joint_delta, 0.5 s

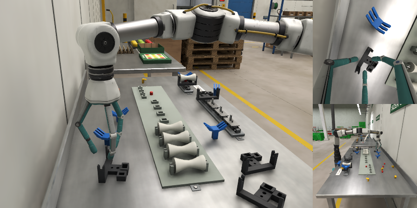R joints 106 44 -115 44 -72 84 34, 700 -427 68, 0 0 -100, -81 59 0, 50, tips 0 -32 199, 27 16 199, -27 15 199. Torso joints 296. Base. Camera 927 134 438, -53 -76 -37, -83 56 2

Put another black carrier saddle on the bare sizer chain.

R455496502498497460503501t500500500i500500500m500500500 B500500500
